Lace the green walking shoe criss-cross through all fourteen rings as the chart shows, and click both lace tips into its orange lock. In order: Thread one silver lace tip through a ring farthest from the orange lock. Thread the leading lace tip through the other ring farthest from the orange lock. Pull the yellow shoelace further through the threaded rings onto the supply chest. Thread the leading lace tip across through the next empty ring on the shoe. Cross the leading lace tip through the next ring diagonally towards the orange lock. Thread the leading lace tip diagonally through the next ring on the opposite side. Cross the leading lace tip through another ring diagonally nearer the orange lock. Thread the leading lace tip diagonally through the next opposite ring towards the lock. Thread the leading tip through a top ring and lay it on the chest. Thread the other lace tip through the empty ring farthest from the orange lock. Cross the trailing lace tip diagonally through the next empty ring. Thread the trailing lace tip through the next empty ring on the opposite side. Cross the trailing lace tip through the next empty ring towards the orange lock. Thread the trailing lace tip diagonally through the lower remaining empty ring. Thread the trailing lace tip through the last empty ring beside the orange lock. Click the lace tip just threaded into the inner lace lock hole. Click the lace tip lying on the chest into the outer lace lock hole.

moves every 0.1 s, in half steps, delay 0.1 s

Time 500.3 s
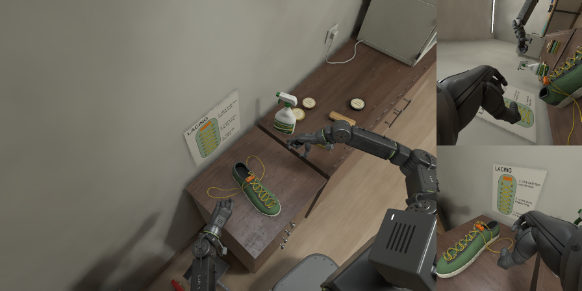C560 R550768391454581463420482558025t513513591i513565592m505537562r491534555l482533550e655752362 L477769338498560580437561452025t513487591i513434591m505464562r491466555l482467550e468737221

hold
hold
hold
hold
hold
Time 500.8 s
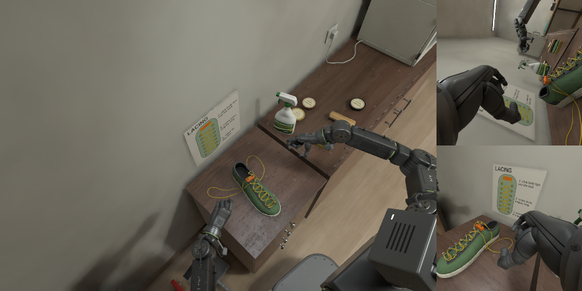C560 R550768391454581463420482558025t513513591i513565592m505537562r491534555l482533550e655752362 L477769337498560580438562452025t513487591i513434591m505464562r491466555l482467550e468736221

hold
hold
hold
hold
hold
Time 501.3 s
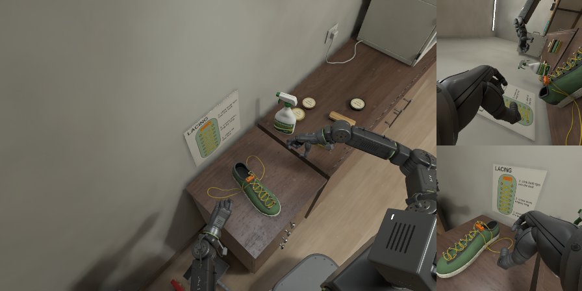C560 R550768391454581463420482558025t513513591i513565592m505537562r491534555l482533550e655751362 L477769337498560580438562452025t513487591i513434591m505464562r491466555l482467550e468736221

done
